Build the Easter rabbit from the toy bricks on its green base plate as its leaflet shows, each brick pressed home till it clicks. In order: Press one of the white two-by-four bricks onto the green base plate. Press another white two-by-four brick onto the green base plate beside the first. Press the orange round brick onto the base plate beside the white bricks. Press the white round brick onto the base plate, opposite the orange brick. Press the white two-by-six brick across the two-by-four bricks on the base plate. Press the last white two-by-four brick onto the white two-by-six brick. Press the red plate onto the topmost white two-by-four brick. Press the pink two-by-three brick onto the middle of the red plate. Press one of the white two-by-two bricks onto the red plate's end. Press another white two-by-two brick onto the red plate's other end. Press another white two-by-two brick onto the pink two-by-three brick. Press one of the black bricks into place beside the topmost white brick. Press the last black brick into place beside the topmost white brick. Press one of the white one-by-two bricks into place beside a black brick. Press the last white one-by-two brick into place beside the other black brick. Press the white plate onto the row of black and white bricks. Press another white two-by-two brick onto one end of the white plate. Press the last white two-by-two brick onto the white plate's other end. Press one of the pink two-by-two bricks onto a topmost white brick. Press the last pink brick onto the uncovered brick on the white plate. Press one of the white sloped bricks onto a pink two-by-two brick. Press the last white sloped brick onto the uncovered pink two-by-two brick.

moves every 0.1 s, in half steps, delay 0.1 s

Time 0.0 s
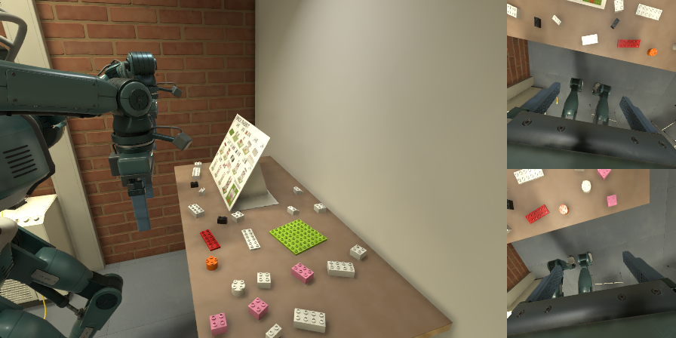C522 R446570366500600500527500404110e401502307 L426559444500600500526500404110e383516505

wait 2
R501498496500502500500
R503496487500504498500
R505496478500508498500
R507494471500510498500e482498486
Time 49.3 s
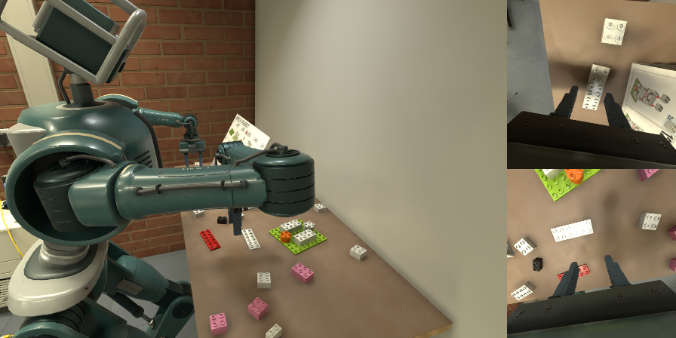C522 R486610409500600500529500404048e510540339 L433621542500600500599500512049e362551520

L510530506
L505528503
L500522500
L500512500
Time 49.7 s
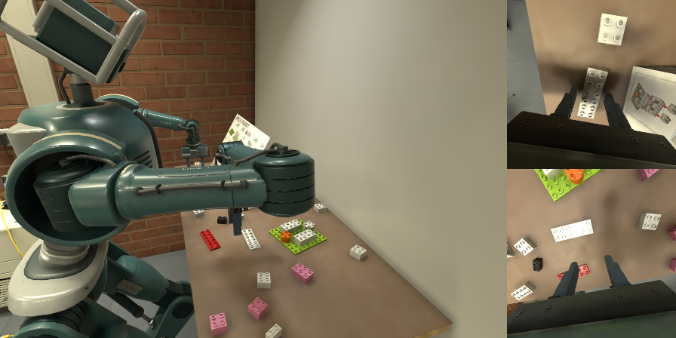C522 R486610409500600500529500404048e510540339 L435627543500600501599500512049e365551521

L498506500
hold
hold
L500500500500500500472
hold
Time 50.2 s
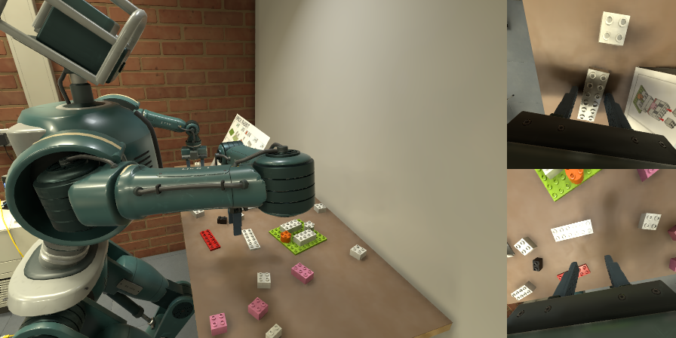C522 R486610409500600500529500404048e510540339 L434628543500600501599500512049e365551522

hold
hold
hold
hold
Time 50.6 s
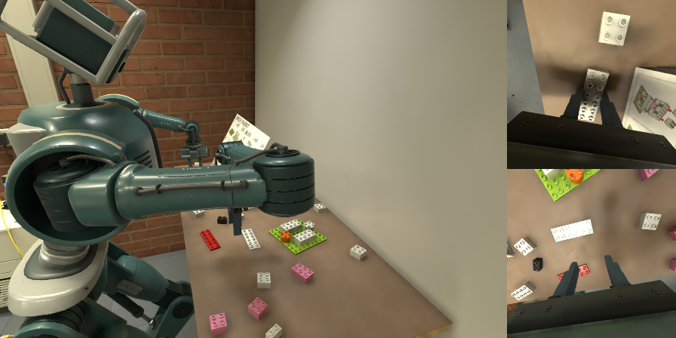C522 R486610409500600500529500404048e510540339 L434628543500600501599500512031e365551522

L501498498
L503484495
L504468491500498500500
L512456474500494502500
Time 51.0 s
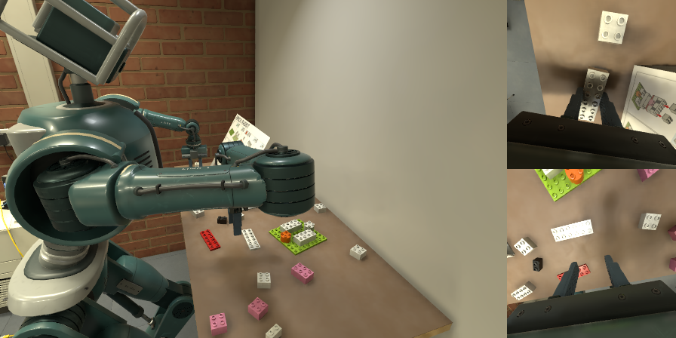C522 R486610409500600500529500404048e510540339 L435626542500600501599500512030e365551521

L521450453500492502500e500504500
L533444434500490500500e509506504
L541442419498488500500
L547442411498488500500
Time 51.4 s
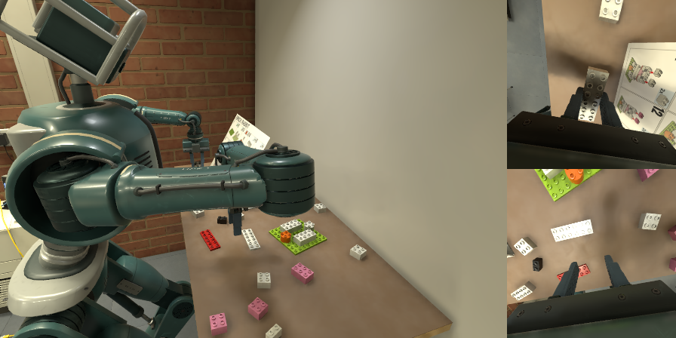C522 R486610409500600500529500404048e510541339 L440615531500600501598500519030e365551521

L550446413500488500500
L552450412500488500500
L554452414498486500500
L559452415498486500500
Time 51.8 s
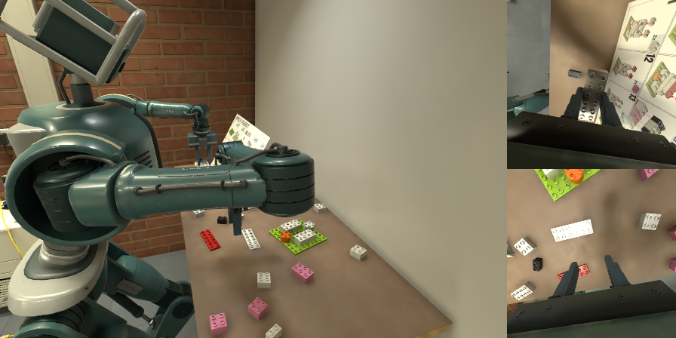C522 R486610409500600500529500404048e510540339 L453602510500600501596500529030e379547527

L561454414500488500500
L563456414500488500500e603460509
L564458418500486500500
L568458419500486500500
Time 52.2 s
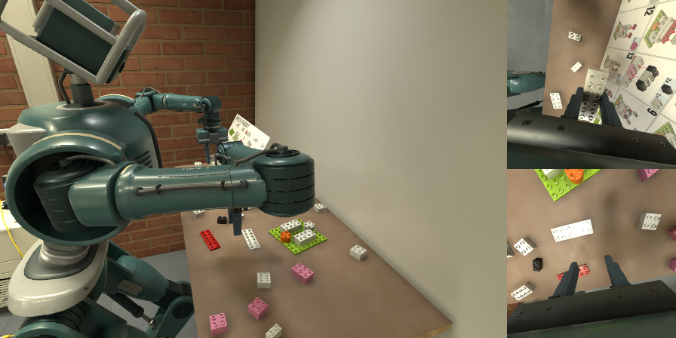C522 R486610409500600500529500404048e510541339 L466592492500600501593500538030e401539529

L568464419498488500500
L572464418498488499500
L574466417500486498500
L576470419500486500500
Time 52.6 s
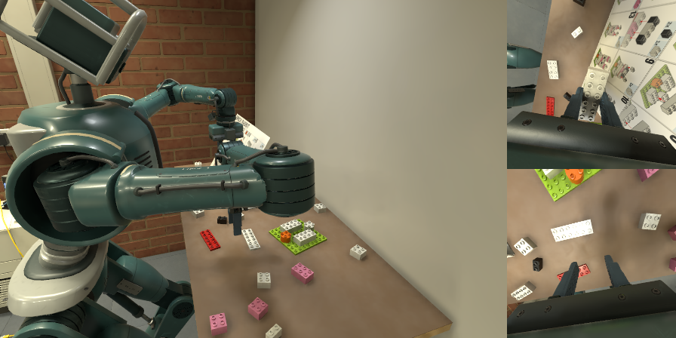C522 R486610409500600500529500404048e510541339 L481585475500600501589500546030e424532524

L577474422500488500500e598464446
L575478429500490498500
L572482434500492498500
L575488431
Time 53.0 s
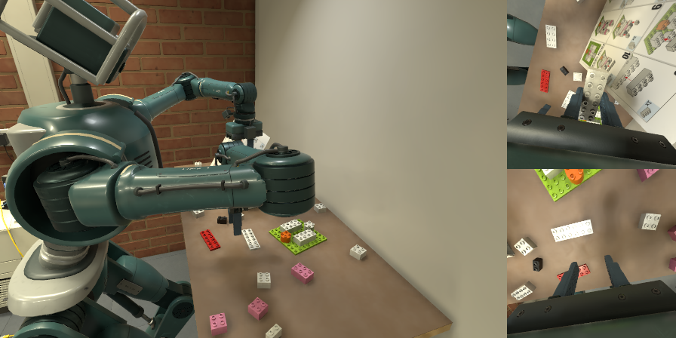C522 R486610409500600500529500404048e510540339 L495580461499600501585500553030e439527515

L583492427
L586500426
L589510430
L589526436
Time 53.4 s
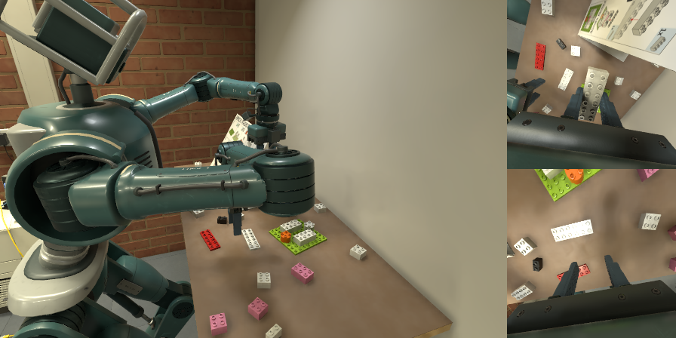C522 R486610409500600500529500404048e510540339 L515580443499600501584501554030e460526495

L588540440
L581560446
L572576457
L556594469
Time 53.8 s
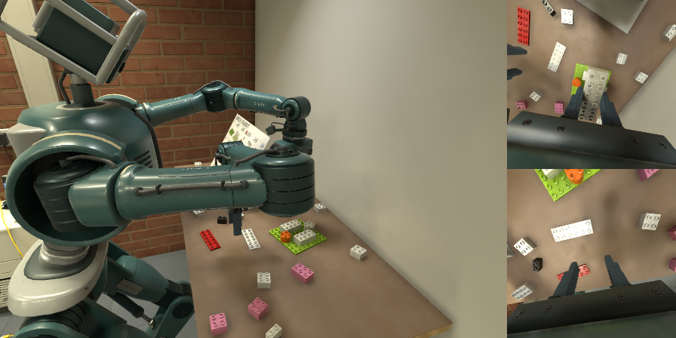C522 R486610409500600500529500404048e510540339 L531591431499600500584501554030e472534476

L542602479
L528598489
L517586496
L508566500
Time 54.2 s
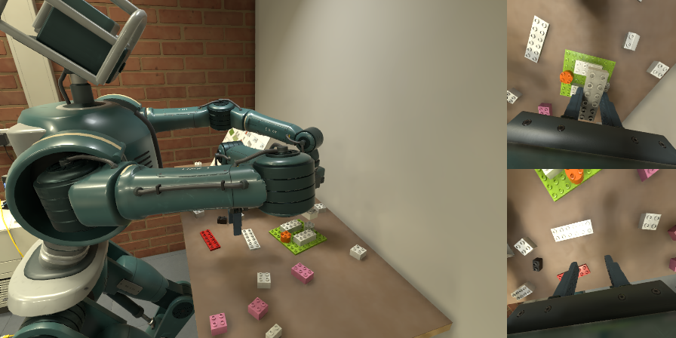C522 R486610409500600500529500404048e510540339 L538611428499600501584500554030e475546468

L504548501
L502530501
L500518502
L500510502
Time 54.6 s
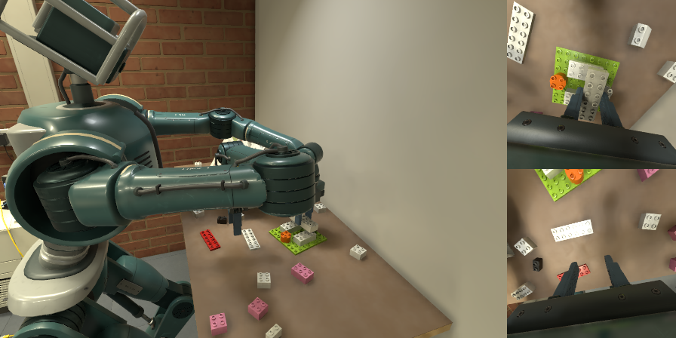C522 R486610409500600500529500404048e510541339 L538618428500600501585500553030e475549466

hold
hold
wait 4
L499502494500500498500
L496504491
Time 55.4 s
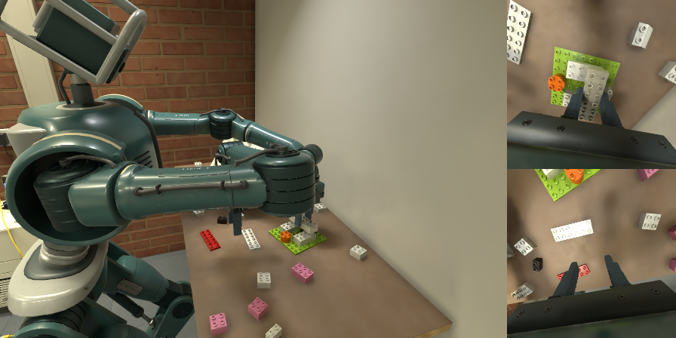C522 R486610409500600500529500404048e510541339 L538619428500600501585500553030e475550466

L495506495
L496506501
L499506502
L500504502
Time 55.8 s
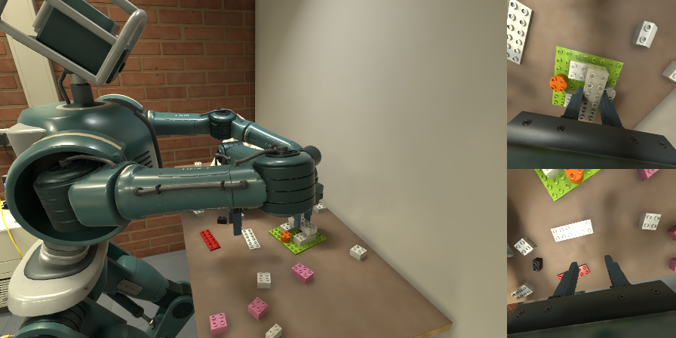C522 R486610409500600500529500404048e510541339 L538620427501600500585499553030e475550467

L500502502
L498502500
L498502499
L497502497
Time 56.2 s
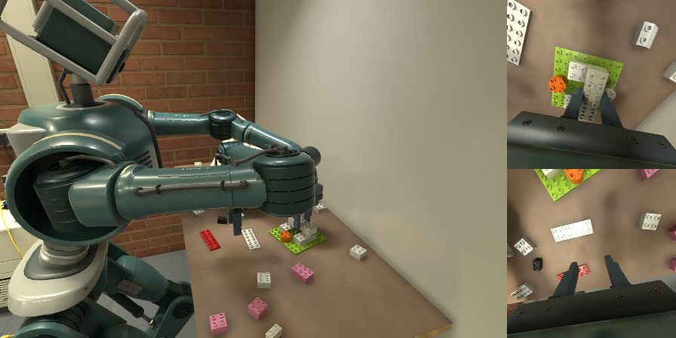C522 R486610409500600500529500404048e510541339 L538621427501600500585499553030e475551468

L501504496
L503504497
L502512500
L500518502
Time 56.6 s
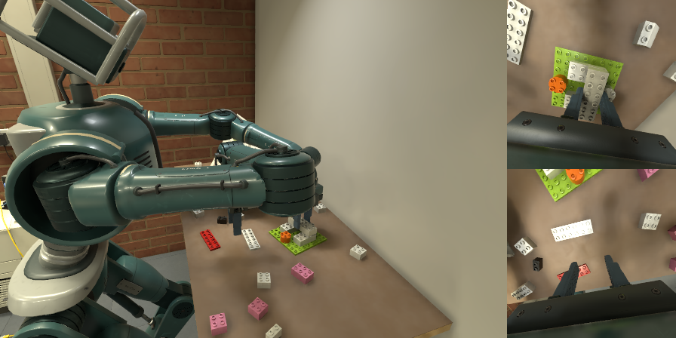C522 R486610409500600500529500404048e510540339 L538621427501600500585499553030e475551467

L499526502
L499532502
L499534502
L499526502
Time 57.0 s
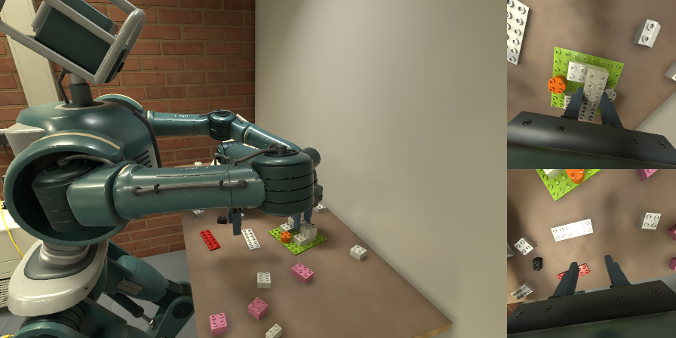C522 R486610409500600500529500404048e510540339 L538621427501600500585499553030e475551467

L499514502
L499502502
L499500502
hold
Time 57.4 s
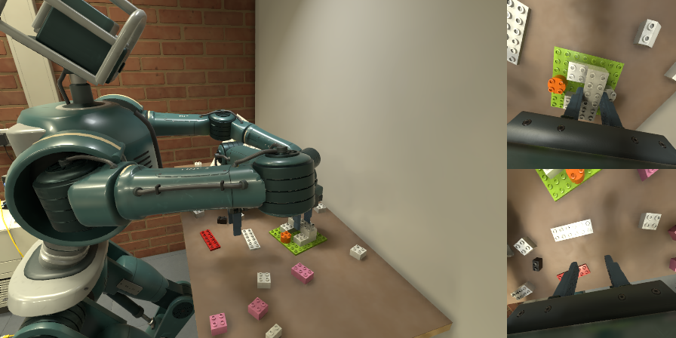C522 R486610409500600500529500404048e510541339 L538621427501600500585499553030e475551467

hold
hold
L500500500500500500510
hold
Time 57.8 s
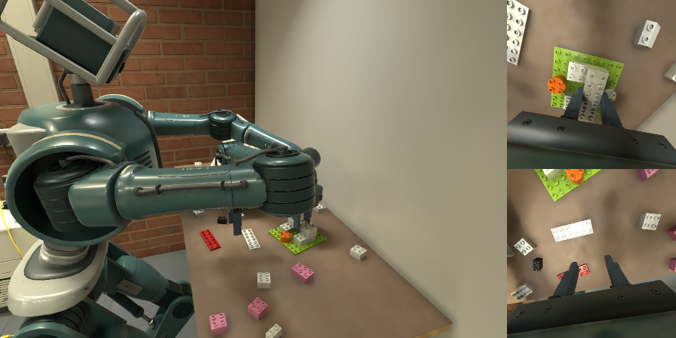C522 R486610409500600500529500404048e510541339 L538621427501600500585499553030e475551467

hold
hold
L500498500
L500484500
L500466500
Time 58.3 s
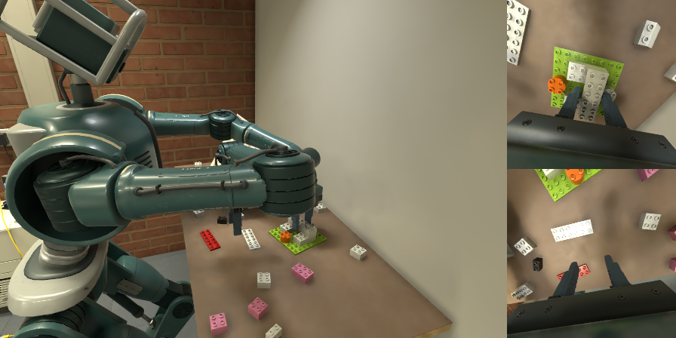C522 R486610409500600500529500404048e510541339 L538621427501600500585499553040e475550468

L498444500500502500500
L492428502500504502508
L482412509500506502500e490438525
L467402515500506500500e486434541
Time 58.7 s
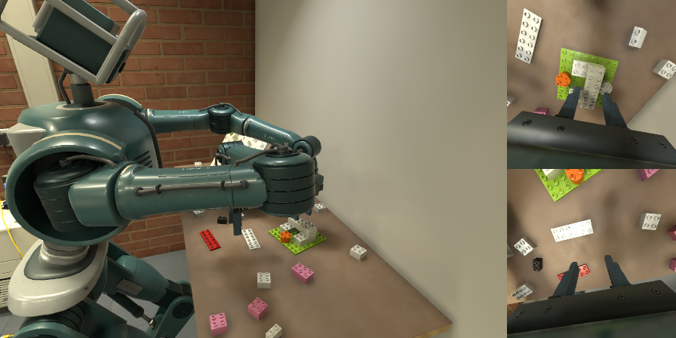C522 R486610409500600500529500404048e510541339 L537611427501600500585499552044e475545469

L449406526500506500500
L435418535500508500500
L423434547500508502500
L414450553500506502500
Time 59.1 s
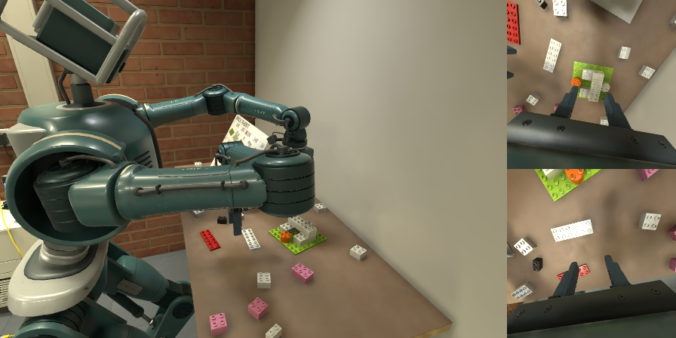C522 R486610409500600500529500404048e510541339 L525589433501600500588499547048e467530486

L412464560500506502500
R499500502 L411474564500508502500
R492500510500506500500 L412484568500508502500
R485500520500514500500 L411494572500506502500
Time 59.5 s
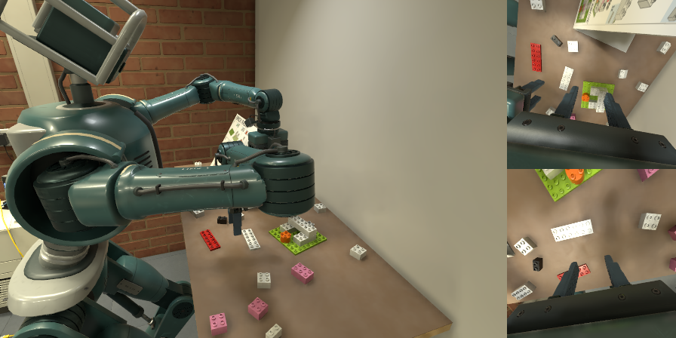C522 R486610409500600500529500404048e510541339 L509582444501600501590498543048e457526499

R475500533500524500500 L416500575499506502500
R466500546500530500500 L417506579499508502500e410508568
R459500558500538500500 L422510582500508502500
R451502566500544500500 L422514584500508502500
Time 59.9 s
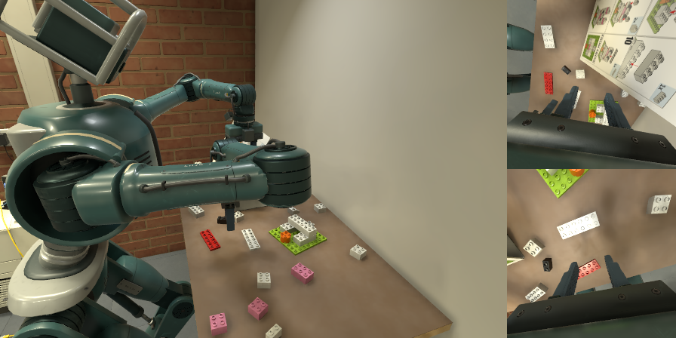C522 R480610417500600500511500401048e509541352 L489582462501600500593499538048e434528519

R448502569500546500500 L427520585500506502500
R448502569500546500500 L432524588500506502500
R448502571502546500500 L434526589500508502500
R448504571502546500500 L437528591500508502500
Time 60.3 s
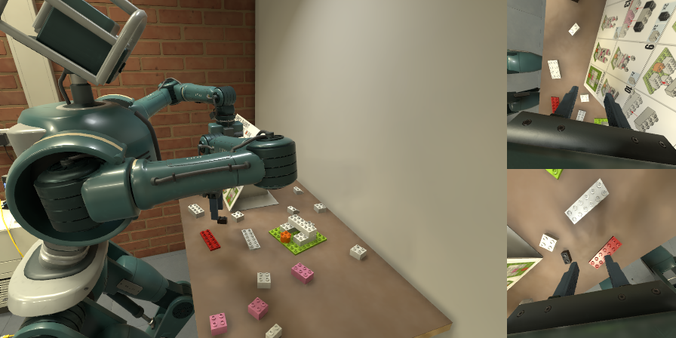C522 R469610431500600499477499403048e505543370 L474586481501600500594499533048e411536528

R449506569502546500500 L442532589500506502500
R449508567500546500500 L448538588500506502500
R449512567500548500500 L453546589500506502500
R451516566502546500500 L458552585500506500500
